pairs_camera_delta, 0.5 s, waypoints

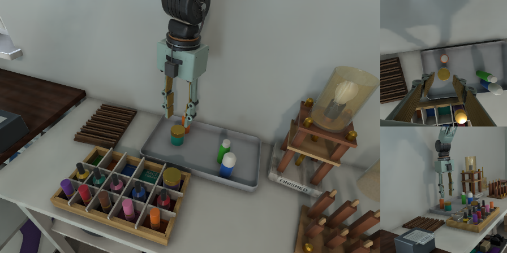R -38 -39 722, -9 74 67, 84 41 -35, 63. Base. Camera 589, 9 -74 -67

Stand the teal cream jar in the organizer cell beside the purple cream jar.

position x=-4 y=+40 z=+38 | base forward=+0 left=+0 turn_left=+0.0
